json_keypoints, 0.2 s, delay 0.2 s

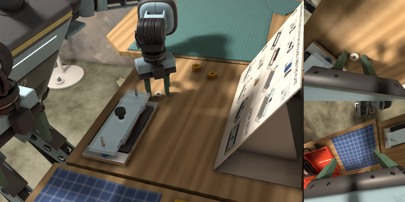R 359 -261 192, 0 0 -100, 0 100 0, 110. L 396 219 14, 0 0 -100, 77 64 0, 45. Camera 799 -549 635, -39 70 -60, 90 42 -9
{"right": {"points": [358.7, -261.0, 312.3, 358.7, -326.1, 192.3, 358.8, -196.1, 192.3]}, "left": {"points": [396.3, 218.8, 133.8, 421.0, 240.2, 13.8, 371.4, 198.4, 13.7]}}

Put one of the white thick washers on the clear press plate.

{"right": {"points": [358.8, -261.1, 312.3, 358.8, -326.1, 192.3, 358.8, -196.1, 192.3]}, "left": {"points": [396.4, 218.8, 133.8, 419.7, 239.0, 13.8, 372.9, 199.6, 13.7]}}
